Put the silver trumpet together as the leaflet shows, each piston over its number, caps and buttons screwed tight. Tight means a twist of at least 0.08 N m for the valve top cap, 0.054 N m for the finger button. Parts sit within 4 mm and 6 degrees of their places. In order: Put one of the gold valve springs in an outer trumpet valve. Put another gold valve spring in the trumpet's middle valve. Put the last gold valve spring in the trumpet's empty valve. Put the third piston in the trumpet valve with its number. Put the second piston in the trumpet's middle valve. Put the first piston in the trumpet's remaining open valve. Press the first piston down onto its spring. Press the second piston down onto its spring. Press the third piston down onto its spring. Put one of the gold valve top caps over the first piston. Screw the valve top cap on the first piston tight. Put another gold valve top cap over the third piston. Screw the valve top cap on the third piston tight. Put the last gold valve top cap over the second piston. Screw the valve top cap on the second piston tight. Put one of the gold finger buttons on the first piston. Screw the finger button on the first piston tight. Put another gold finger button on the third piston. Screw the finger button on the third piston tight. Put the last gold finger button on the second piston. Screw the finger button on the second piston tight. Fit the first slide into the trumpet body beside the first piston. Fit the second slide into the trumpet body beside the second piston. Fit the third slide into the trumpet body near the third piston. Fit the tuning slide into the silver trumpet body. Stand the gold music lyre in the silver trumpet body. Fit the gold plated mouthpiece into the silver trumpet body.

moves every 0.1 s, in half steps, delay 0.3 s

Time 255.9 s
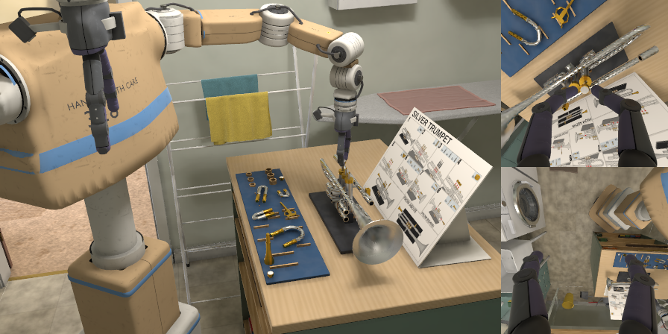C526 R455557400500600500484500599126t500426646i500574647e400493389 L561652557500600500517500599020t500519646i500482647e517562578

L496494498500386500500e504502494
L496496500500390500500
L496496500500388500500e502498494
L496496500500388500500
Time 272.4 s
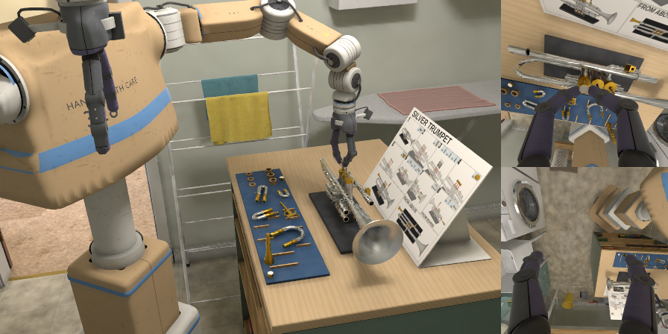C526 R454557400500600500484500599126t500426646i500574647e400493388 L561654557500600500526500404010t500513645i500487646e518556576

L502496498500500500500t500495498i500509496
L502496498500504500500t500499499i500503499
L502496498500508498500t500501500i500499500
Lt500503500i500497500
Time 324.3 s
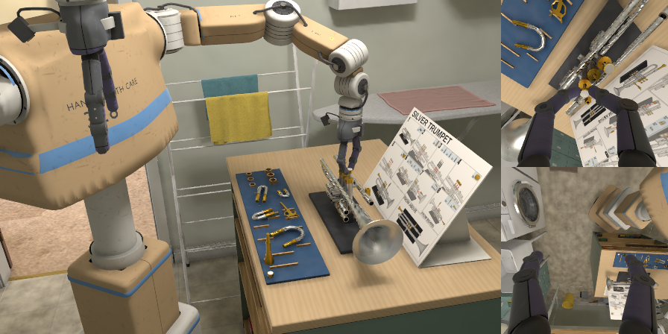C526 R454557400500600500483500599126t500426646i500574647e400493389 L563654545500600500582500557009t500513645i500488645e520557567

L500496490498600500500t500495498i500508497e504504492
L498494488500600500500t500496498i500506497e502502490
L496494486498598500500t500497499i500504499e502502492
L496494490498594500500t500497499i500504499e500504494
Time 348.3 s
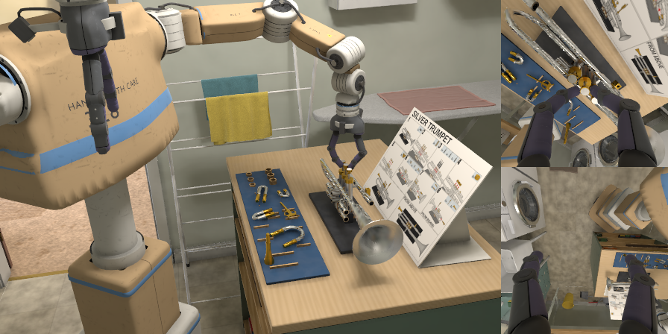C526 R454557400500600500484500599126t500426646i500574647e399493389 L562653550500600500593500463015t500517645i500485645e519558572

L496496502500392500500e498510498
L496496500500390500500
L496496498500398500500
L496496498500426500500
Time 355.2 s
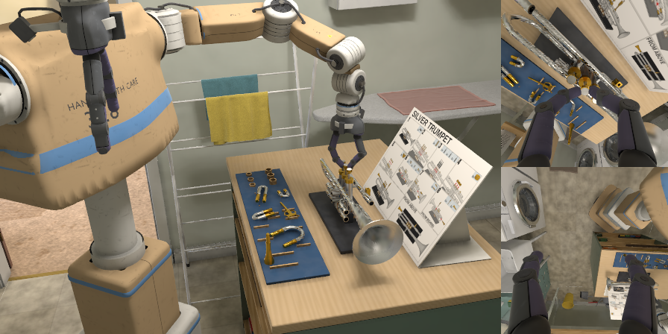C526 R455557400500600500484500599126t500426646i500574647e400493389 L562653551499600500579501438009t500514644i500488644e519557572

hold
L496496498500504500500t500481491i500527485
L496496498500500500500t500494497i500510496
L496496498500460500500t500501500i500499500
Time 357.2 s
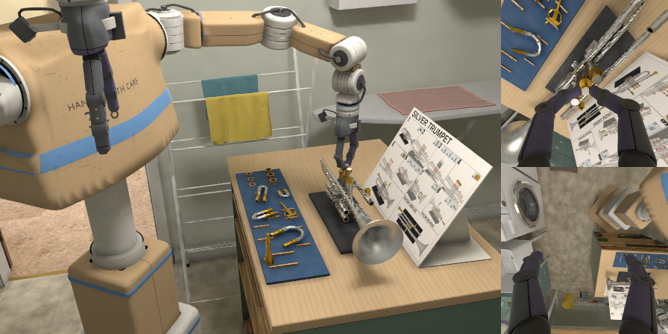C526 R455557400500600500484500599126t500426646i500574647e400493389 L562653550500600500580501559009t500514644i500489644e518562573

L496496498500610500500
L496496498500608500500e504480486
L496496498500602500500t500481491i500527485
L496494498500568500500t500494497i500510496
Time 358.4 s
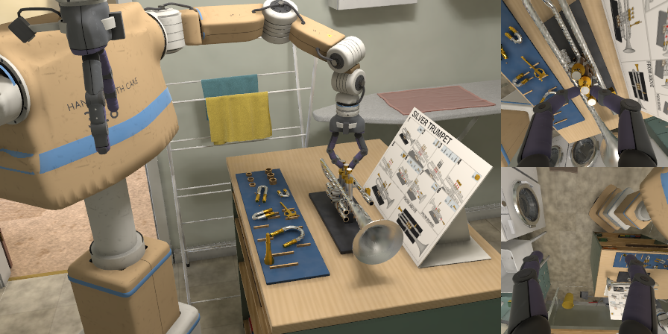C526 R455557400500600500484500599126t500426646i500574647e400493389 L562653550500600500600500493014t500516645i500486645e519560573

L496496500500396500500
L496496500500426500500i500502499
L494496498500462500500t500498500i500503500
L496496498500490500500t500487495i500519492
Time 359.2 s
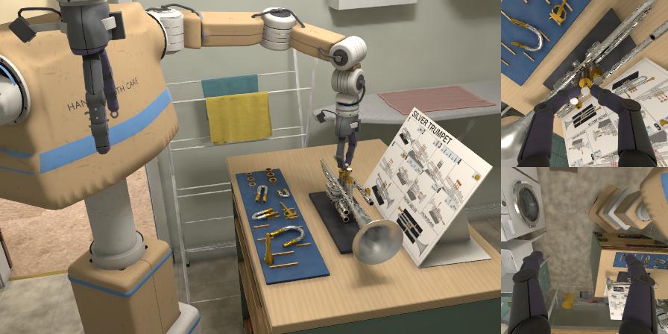C526 R455557400500600500484500599126t500426646i500574647e400493389 L562653551500600500556500583010t500515645i500489645e518564574

L496496500500608500500t500475487
L496496500500610498500
L496496498500610498500
L496496498500612500500t500476488i500534479
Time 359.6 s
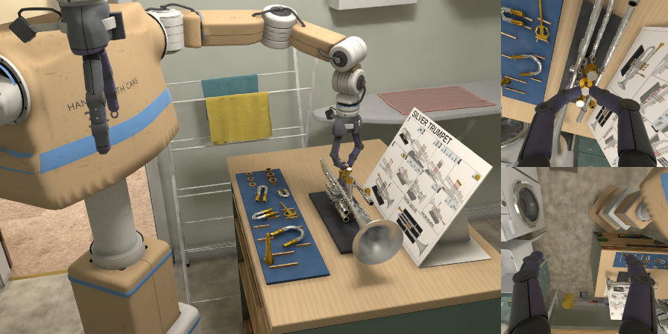C526 R455557400500600500484500599126t500426646i500574647e400493389 L562653551499600500597501523009t500514644i500489644e519560573

L496496498500602500500
L496496498500562500500
L496496498500522500500t500477488i500533480
hold
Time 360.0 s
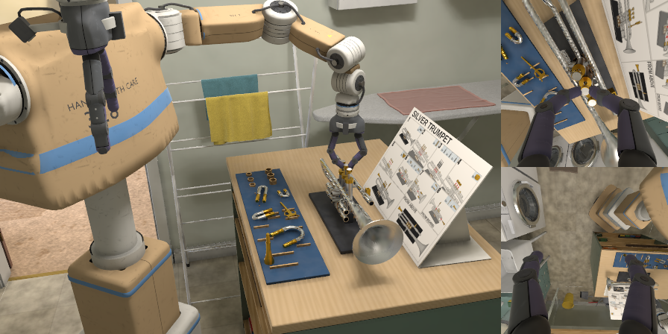C526 R455557400500600500484500599126t500426646i500574647e400493389 L562653551500600500589500454009t500514644i500489644e519558572

L496496498500500498500
hold
L496496498500500500500
hold
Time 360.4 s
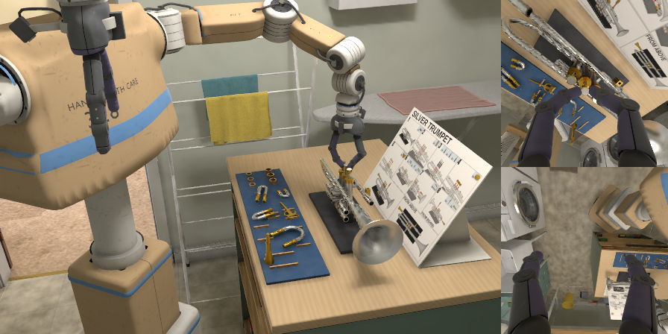C526 R455557400500600500484500599126t500426646i500574647e400493389 L562653551500600500579500438009t500514644i500489644e519557572

hold
L496496498500504500500t500483492i500525487
L496496498500500500500t500494498i500509497
L496496498500460500500t500501500i500499500
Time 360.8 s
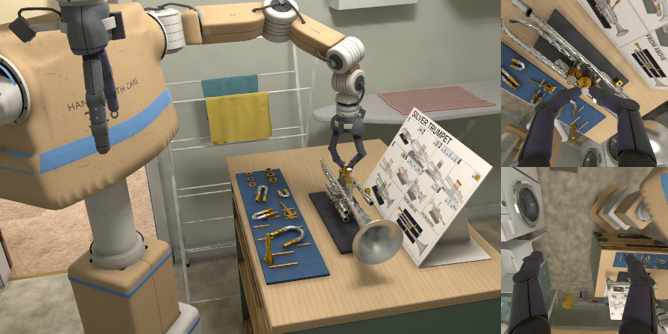C526 R455557400500600500484500599126t500426646i500574647e400493389 L562653551500600500579500438009t500514644i500489644e519557572

L496496498500416498500t500501500i500499500
L496496500500396498500
L496498500500392500500
L496498500500390500500
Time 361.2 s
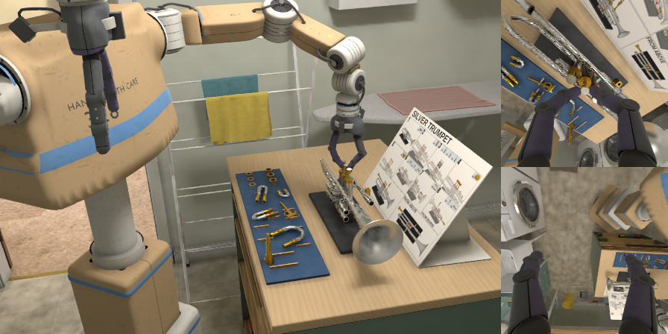C526 R455557400500600500484500599126t500426646i500574647e400493389 L562653550500600500589500455013t500516645i500487645e519559573

L496496500500390500500e504508494
L496496502500392500500
L496496500500396500500
L494496500500428500500t500499499i500501499
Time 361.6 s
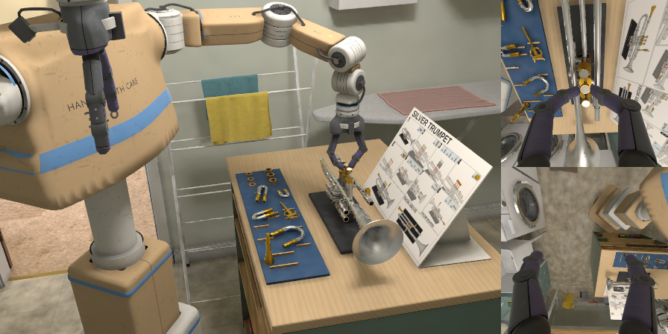C526 R455557400500600500484500599126t500426646i500574647e400493389 L562653550500600500594500533014t500516645i500486645e518561574

L494496498500462500500t500498500i500504499
L496496498500490500500t500486495i500520491
L496498498500512500500t500476488i500533481
L496496498500552500500t500473485i500536476
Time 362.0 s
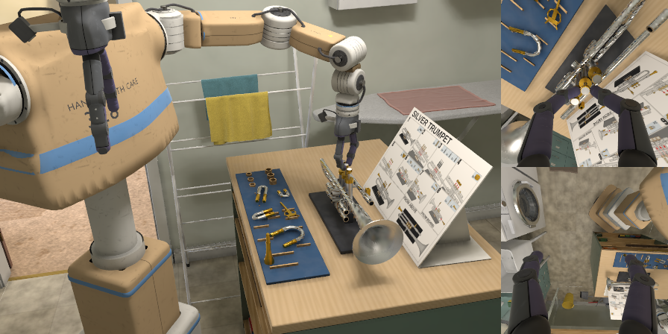C526 R455557400500600500484500599126t500426646i500574647e400493389 L562653551500600500557500582014t500517645i500486645e518563574

L496496498500588500500i500536477
L496496500500606500500t500475487i500535478
L496496500500610500500
L496496500500610500500
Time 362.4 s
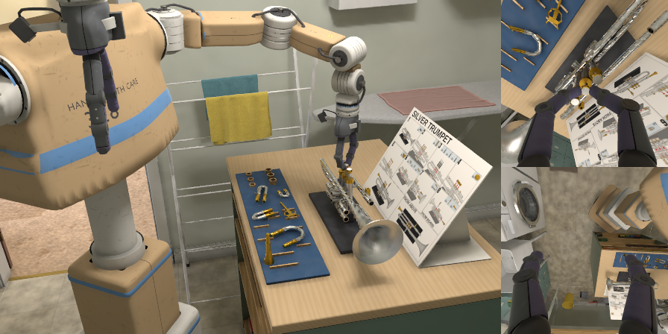C526 R455557400500600500484500599126t500426646i500574647e400493389 L562653550500600500574500567009t500514644i500489644e518562574

L496496498500610498500
L496496500500610498500
L496496500500602500500t500481491i500527485e504484488
L496496498500568500500t500493497i500510496
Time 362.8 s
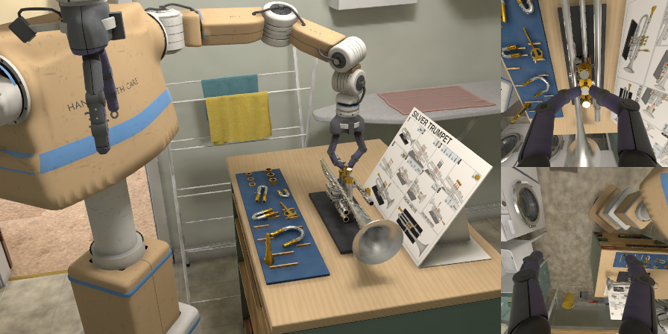C526 R455557400500600500484500599126t500426646i500574647e400493389 L562654550500600500600500492009t500514644i500489644e519559573

L496496498500524500500t500501500i500499500
L496496498500464500500t500501500
L496496498500416500500
L498496500500392500500
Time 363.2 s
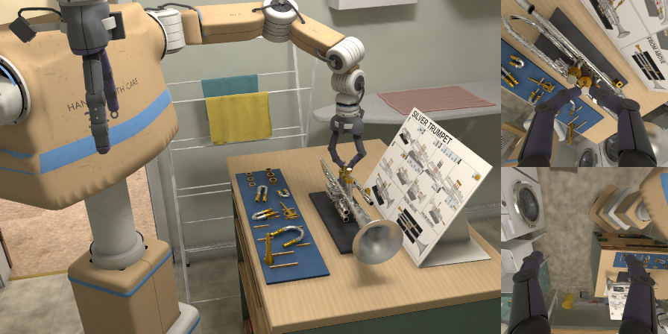C526 R455557400500600500484500599126t500426646i500574647e400493389 L562653551500600500578500437011t500515644i500488645e519557572

L496496500500388500500
L496496500500390500500
L496496500502392500500
L496498500502392500500t500499499
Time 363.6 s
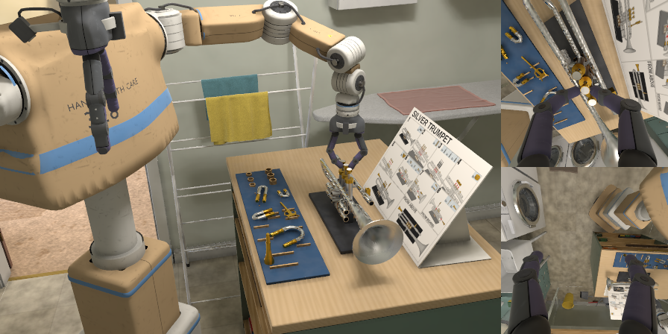C526 R455557400500600500484500599126t500426646i500574647e400493389 L562653550500600500600500493014t500516645i500486645e519560573

L496498498500396500500i500502499e498506494
L494496500500428500500
L494496498500462500500i500503500
L496496498500490500500t500487495i500519492
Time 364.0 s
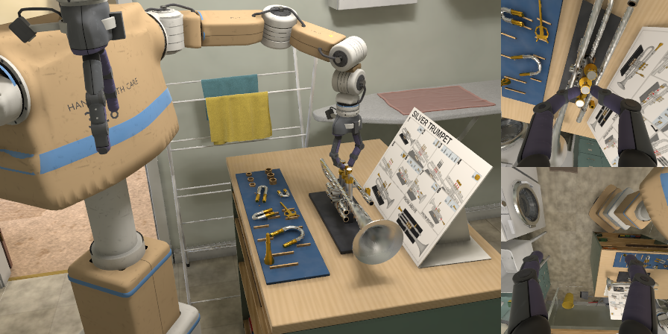C526 R455557400500600500484500599126t500426646i500574647e400493389 L562654551500600500574500567014t500517644i500486645e518563573

L496496498500512500500t500477489i500532481
L496496500500550500500t500474487i500535477
L496496500500588500500t500474486i500536477
L496496498500606498500
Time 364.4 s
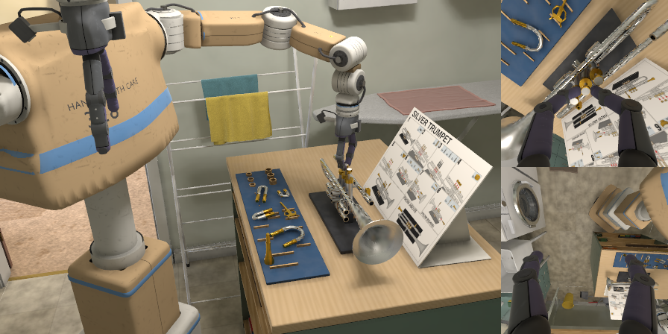C526 R455557400500600500484500599126t500426646i500574647e400493389 L562653550500600500558500582010t500515644i500489644e518563573

L496496498500608498500
L496494500500610500500e504482490
L496496500500612500500
L496496498500610500500
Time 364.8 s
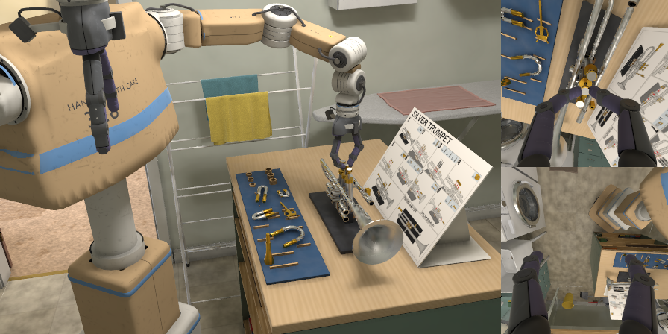C526 R455557400500600500484500599126t500426646i500574647e400493389 L562654550500600500597500524009t500514644i500489644e518561573

L496494498500602500500
L496494498500564500500
L496496498t500476487i500535477
hold
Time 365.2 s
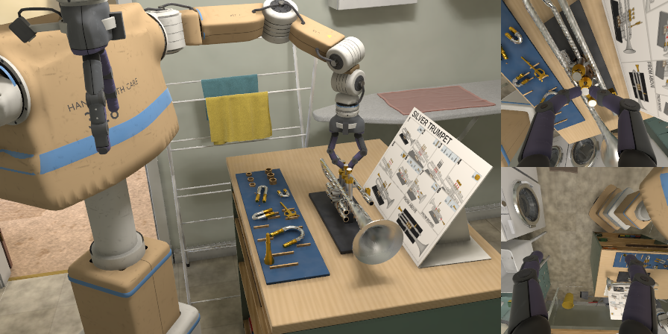C526 R455557400500600500484500599126t500426646i500574647e400493389 L562653551500600500585500447009t500514644i500489644e519557572

hold
L496496498500504500500t500487495i500519491
L496496498500502500500t500499500i500501500
L496496498500462500500t500501500i500499500
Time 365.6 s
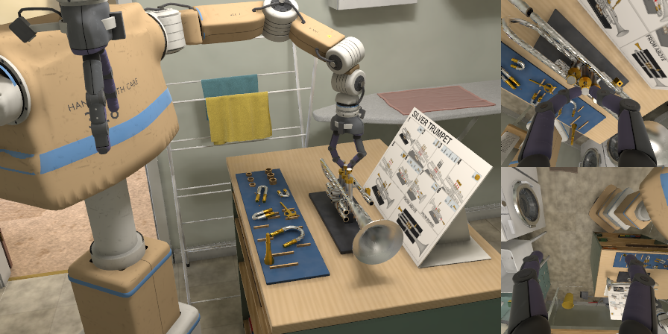C526 R455557400500600500484500599126t500426646i500574647e400493389 L562654551500600500579500438009t500514644i500489644e519557572

L496496498500416498500
L496496500500392498500
L496496500500390500500
L496498500500390500500e502512494
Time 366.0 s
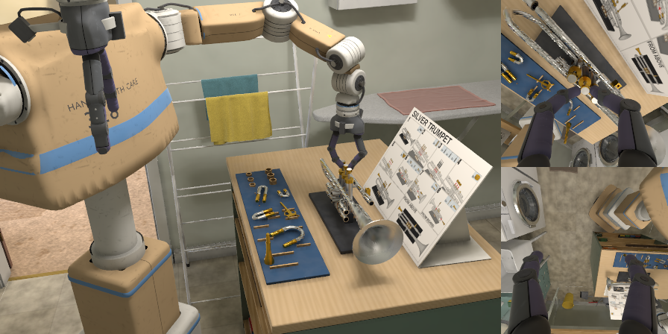C526 R455557400500600500484500599126t500426646i500574647e400493389 L562653550500600500593500463014t500516645i500486645e519558573

L496498500500390500500i500502499
L496496500500392500500
L496496500500396500500
L496496500500428500500t500498499
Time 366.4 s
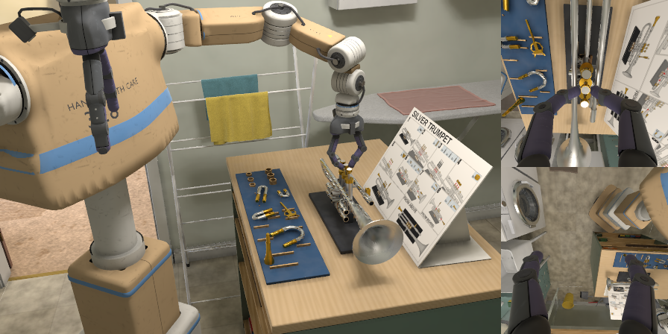C526 R455557400500600500484500599126t500426646i500574647e400493389 L562653550500600500590500543013t500517644i500487645e519561573

L496496500500462500500t500498500i500503500
L494496498500490500500t500488496i500518492
L496496498500512500500t500486495i500522490
L496496498500552500500t500487495i500519491
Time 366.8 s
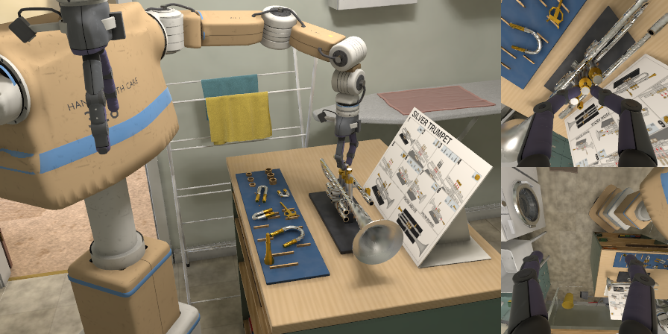C526 R455557400500600500484500599126t500426646i500574647e400493389 L562653551500600500555500584013t500517644i500487645e518563574

L496496498500588500500t500487495
L496496500500604500500
L496496500500608500500t500485494i500521490
L496496500500608500500t500484493i500523489e504480488
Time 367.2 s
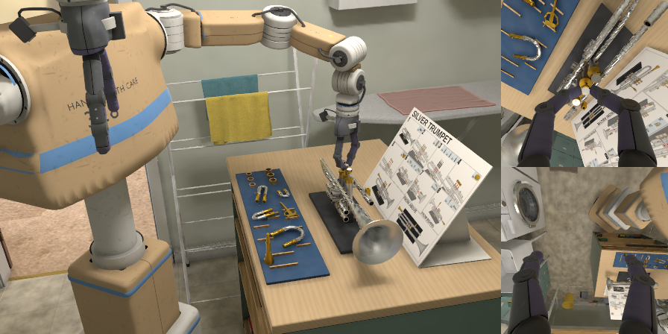C526 R455557400500600500484500599126t500426646i500574647e400493389 L562653550500600500586500551010t500515645i500489645e518562573

L496496498500610498500t500483492i500525487
L496496498500612498500t500482492i500526486
L496496500500602500500t500487495i500520491
L496496500500570500500t500495498i500507497
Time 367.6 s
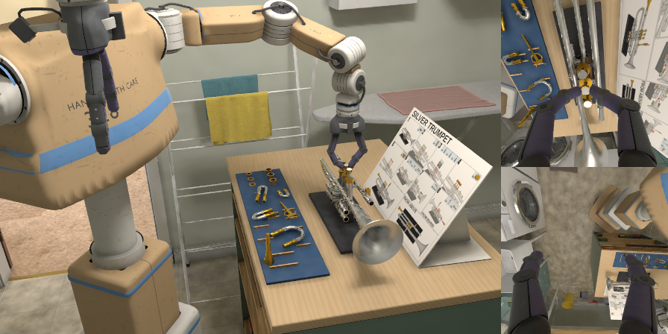C526 R455557400500600500484500599126t500426646i500574647e400493389 L562653550500600500598500483010t500515645i500489645e519558573

L496496498500524500500t500501500i500499500
L496496498500464500500t500502500i500498500
L496498498500416500500t500501500
L496498500500394500500
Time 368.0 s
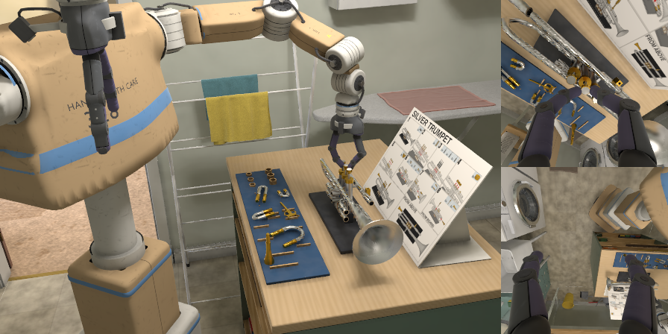C526 R455557400500600500484500599126t500426646i500574647e400493389 L562653550500600500580500440013t500517645i500487645e519556572

L498496500500390500500i500501500
L496496500500390500500
L496496500500392500500
L496496500500390500500
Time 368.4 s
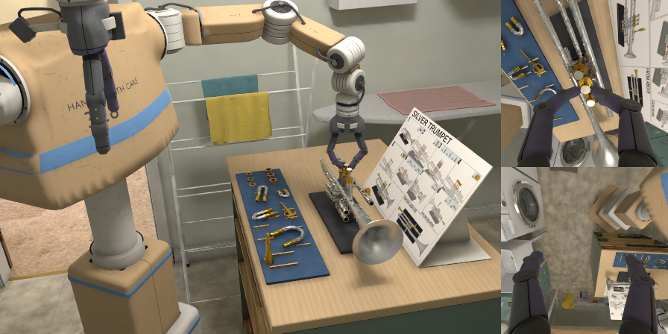C526 R455557400500600500484500599126t500426646i500574647e400493389 L562653550500600500599500514015t500517645i500486645e519560573

L496498500502396500500
L496498498502426500500
L496496498500464500500t500498499i500503499
Lt500488496i500517493
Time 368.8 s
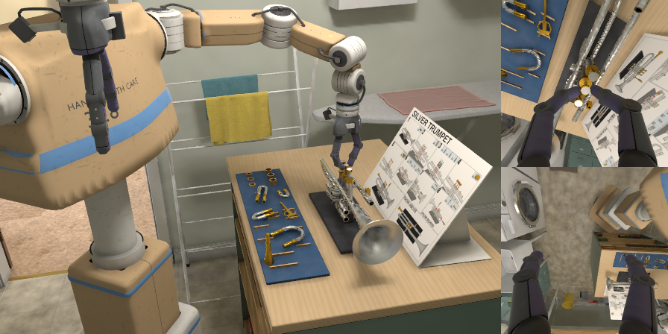C526 R455557400500600500484500599126t500426646i500574647e400493389 L562653551500600500567500574015t500518645i500486645e518563574

L496496500500510500500t500480491i500529484e500494494
L496496498500552500500t500478489i500531481e504488490
L496496498500590500500t500479490i500530483
L496496498500606500500t500481491i500527485
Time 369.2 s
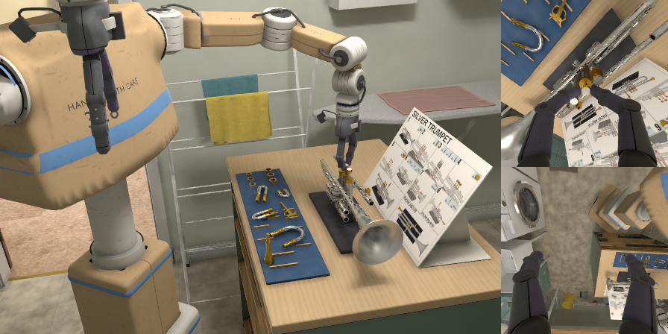C526 R455557400500600500484500599126t500426646i500574647e400493389 L562654551500600500561500579010t500515645i500489645e518563573

L496496500500608500500t500482492i500526486
L496496500500610498500t500483492i500525487
L496496500500612498500t500483493i500524488
L496496498500610500500t500484493
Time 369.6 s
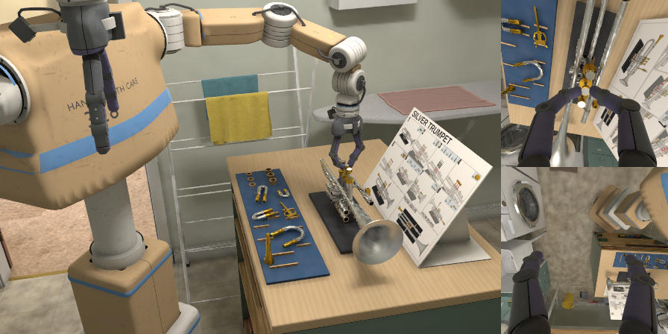C526 R455557400500600500484500599126t500426646i500574647e400493389 L562654550500600500597500524009t500515644i500489645e519560573

L496496498500600500500
L496496498500562500500i500523489
L496496498500524500500t500485494i500522489
Lt500486494i500521490
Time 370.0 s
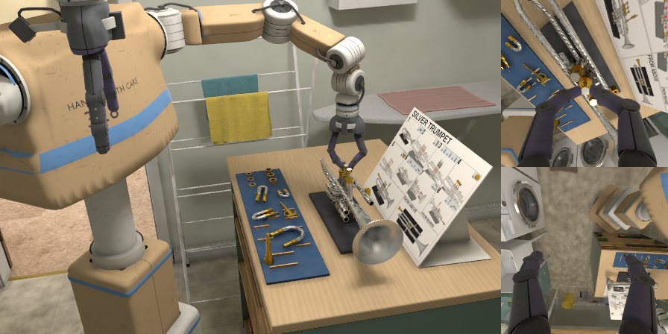C526 R455557400500600500484500599126t500426646i500574647e400493389 L562654551500600500585500447010t500515645i500489645e519557572

hold
Lt500490496i500516493
L496496498500504500500t500496499i500506498
L496496498500500500500t500501500i500499500
L496496498500462500500t500502500i500498500e502498492
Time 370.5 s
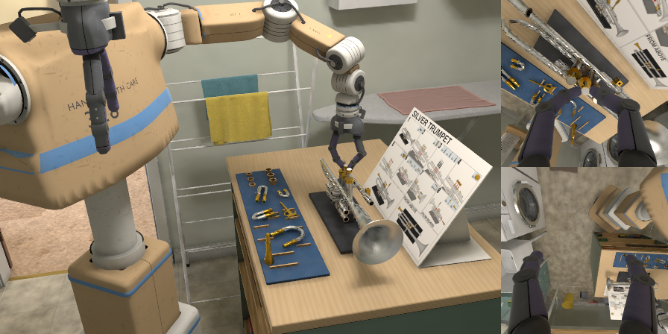C526 R455557400500600500484500599126t500426646i500574647e400493389 L562654551500600500579500438010t500515645i500489645e519557572

L496496500500422500500
L496496500500402500500
L496498500500404500500
L496496500500432500500
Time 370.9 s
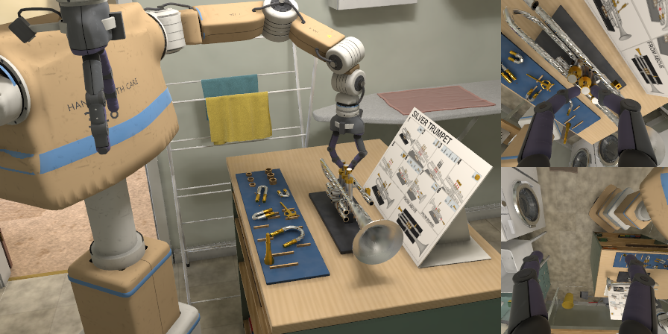C526 R455557400500600500484500599126t500426646i500574647e400494389 L562653550500600500592500462015t500518645i500486645e519557572

L496496500500464500500t500497501i500500501
hold
L496498498500510500500t500501500i500499500
L496498498500550500500t500494497i500512495
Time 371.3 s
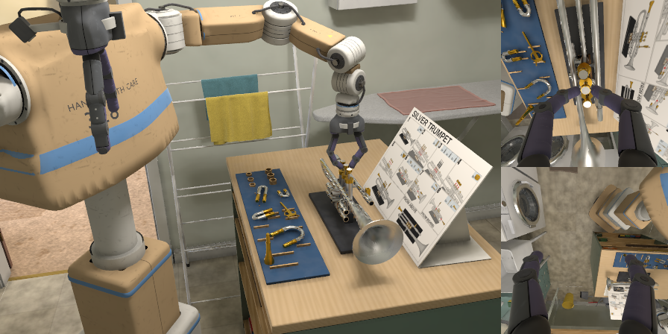C526 R455557400500600500484500599126t500426646i500574647e400493389 L562653550500600500599500512015t500517645i500486646e519559573

L496496500500584498500t500491496i500515494
L496494500500600498500i500512496
L496496500500596500500t500490496i500513495
L498496500500560500500i500512496
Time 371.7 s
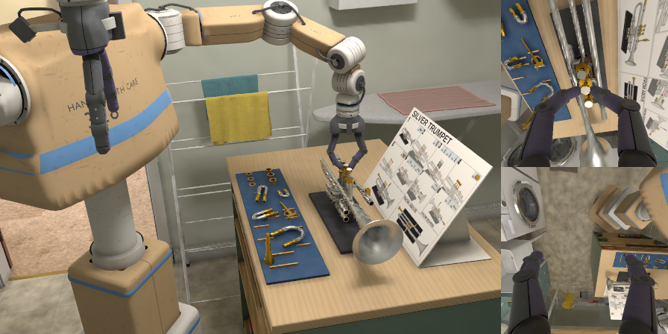C526 R455557400500600500484500599126t500426646i500574647e400494389 L562654550500600500598500480011t500516645i500488645e519558573

Li500513495
L498496502500504498500i500513494
L498496502
hold
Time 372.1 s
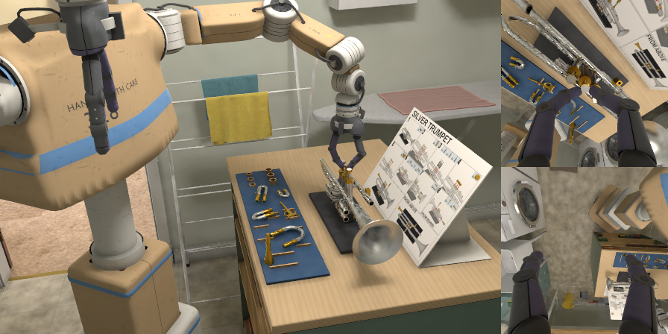C526 R454557400500600500484500599126t500426646i500574647e400493389 L562654550499600500579500438009t500514645i500489645e519557572

Lt500494498i500510496
L498496502500502500500t500498499i500503499
L498496502500506500500t500501500i500499500
Lt500503500i500497500
L498496500500494500500t500502500
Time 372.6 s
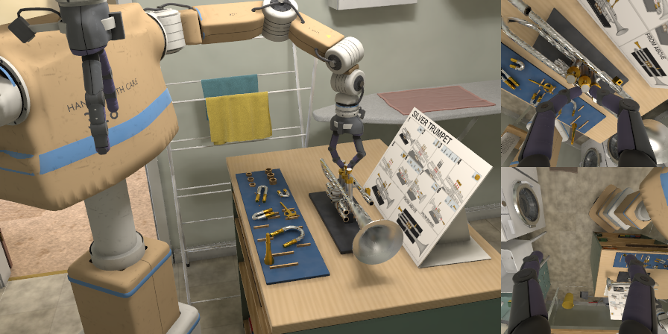C526 R454557400500600500484500599126t500426646i500574647e400493389 L562653550500600500578500438009t500515645i500489645e519557572

L498496500500456500500
L496496498502416500500t500499500
L496498498502396500500t500498500
L496496498500400500500
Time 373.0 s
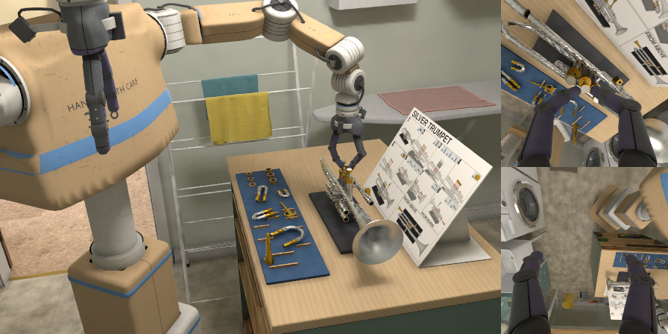C526 R455557400500600500484500599126t500426646i500574647e400493389 L562653551500600499584500446015t500518645i500486646e519557572

L496496500500434500500
hold
hold
Lt500502501i500502501
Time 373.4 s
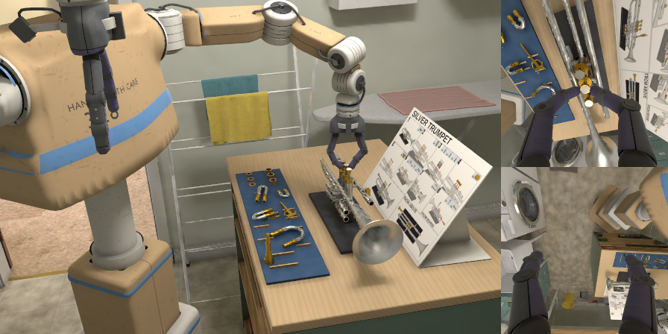C526 R455557400500600500484500599126t500426646i500574647e400493389 L562653550500600500600500505014t500516645i500486646e519560573

Lt500492497i500512495
Lt500484493i500523489
Lt500487495i500516493
L496496500500506498500t500489496
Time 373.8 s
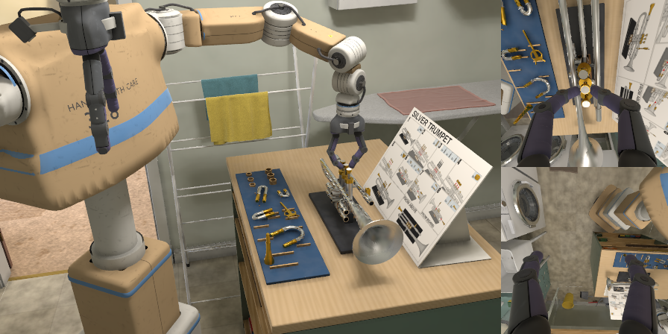C526 R455557400500600500484500599126t500426646i500574647e400493389 L562653550500600500600500510014t500517646i500487646e519560573

L496496500500542498500
L496496500500580500500e506486488
L496496500500592500500t500488496i500516493
L496496502500584500500t500487494i500519491
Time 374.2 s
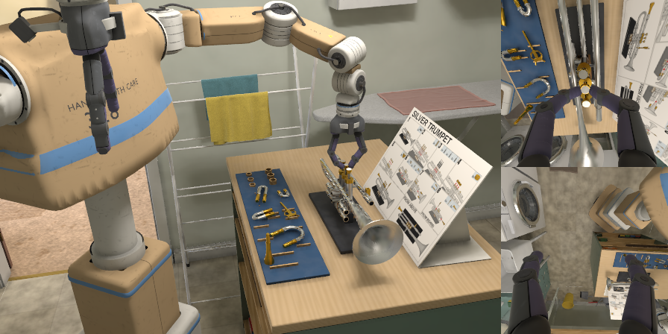C526 R455557400500600500484500599126t500426646i500574647e400493389 L562653550500600500600500504010t500515645i500488645e519560573

L496496502500562500500t500486494i500520490
L498496504500538500500t500485493i500522489
L500496504500518500500
L500496504500508498500t500489495i500517492
